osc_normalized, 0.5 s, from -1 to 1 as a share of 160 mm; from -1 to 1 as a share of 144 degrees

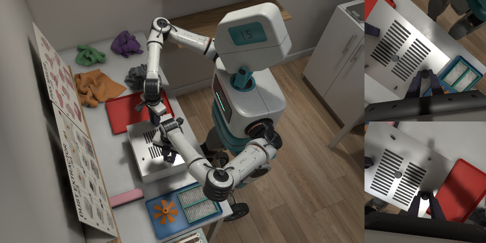R 415 -103 140, -1 0 -100, 43 -90 0, 26. L 396 105 140, 0 0 -100, -81 59 0, 25. Base. Camera 541 709 1386, -17 -52 -84, -96 26 3

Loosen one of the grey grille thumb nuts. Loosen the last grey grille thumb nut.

[-0.006, 0.002, 0.001, 0.002, -0.002, 0.443, 1.00, 0.000, -0.001, 0.000, 0.002, 0.000, 0.446, 1.00, 0.000, 0.000, 0.000]
